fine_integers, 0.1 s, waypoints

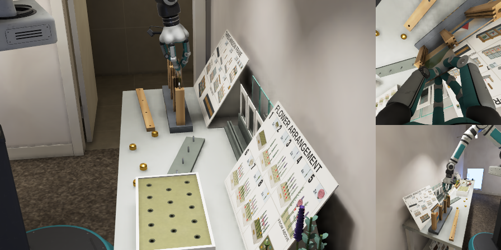R 600 -23 240, 14 -5 -99, 93 -34 15, 2, tips 0 -5 146, 29 -9 147, 6 9 147, -6 9 147, -29 -9 147. Base. Camera -77 -1439 784, 40 80 -45, 89 -45 -2
59979,-2281,24016,24761,17236,1351,173,0,-530,14578,2878,-934,14662,634,865,14681,-609,863,14676,-2909,-946,14662,0,0,0

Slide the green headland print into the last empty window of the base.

60066,-2218,22558,24744,17225,1393,0,0,698,13822,2868,-927,14666,51,73,14151,133,-16,14045,-2900,-938,14665,-24,16,0
